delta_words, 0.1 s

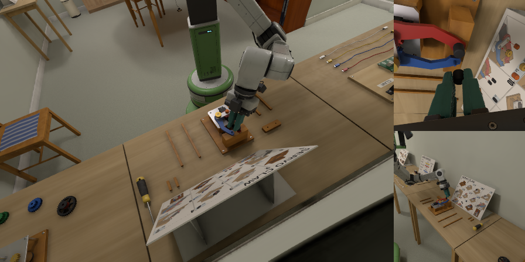R 54 522 379, -27 92 -28, 73 0 -68, 15. Base. Camera 648, -13 81 57, 99 15 0

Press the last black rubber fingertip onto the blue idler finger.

R left 5 down 12 away 1 cw 1 close 15 B500500500
